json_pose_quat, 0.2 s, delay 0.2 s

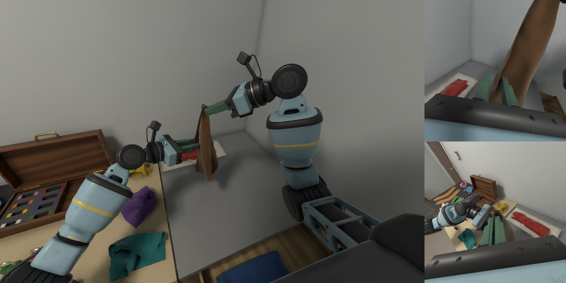R 539 -143 1216, 51 72 -48, 81 -58 -1, 2. L 588 -95 1069, 32 -92 -22, -95 -32 -2, 24. Base. Head -17 37. Camera 140 -26 1419, 76 -24 -60, -30 -96 0
{"right": {"position": [0.539, -0.143, 1.216], "rotation": [0.238, -0.766, -0.389, -0.453], "gripper": 0.002}, "left": {"position": [0.588, -0.095, 1.069], "rotation": [0.358, 0.631, -0.458, 0.514], "gripper": 0.024}, "base": [0.000, 0.000, 0.000], "head": [-0.300, 0.650]}

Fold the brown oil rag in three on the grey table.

{"right": {"gripper": 0.003}, "left": {"position": [0.592, -0.097, 1.069]}}
